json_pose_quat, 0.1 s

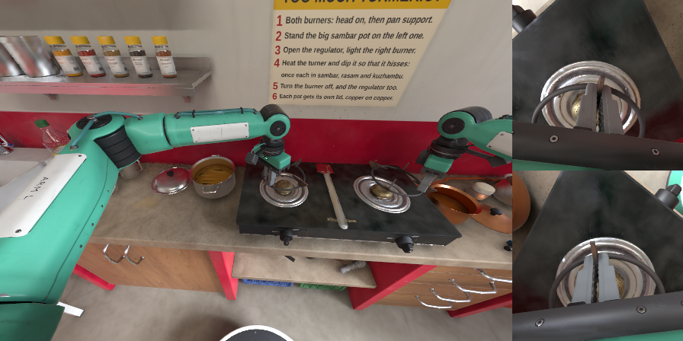R 512 -542 972, -10 -7 -99, -64 77 1, 4. L 553 -56 970, 0 0 -100, 77 64 0, 4. Base. Head -1 40. Camera 141 -5 1365, 76 -1 -65, -2 -100 0
{"right": {"position": [0.512, -0.542, 0.972], "rotation": [0.059, 0.339, -0.939, 0.017], "gripper": 0.004}, "left": {"position": [0.553, -0.056, 0.970], "rotation": [0.001, -0.424, -0.906, 0.001], "gripper": 0.004}, "base": [0.000, 0.000, 0.000], "head": [-0.018, 0.698]}

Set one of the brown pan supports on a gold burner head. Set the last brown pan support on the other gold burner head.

{"right": {"position": [0.517, -0.539, 0.961], "rotation": [0.056, 0.339, -0.939, 0.016], "gripper": 0.000}, "left": {"position": [0.556, -0.059, 0.959], "rotation": [-0.002, -0.424, -0.906, 0.002], "gripper": 0.000}}
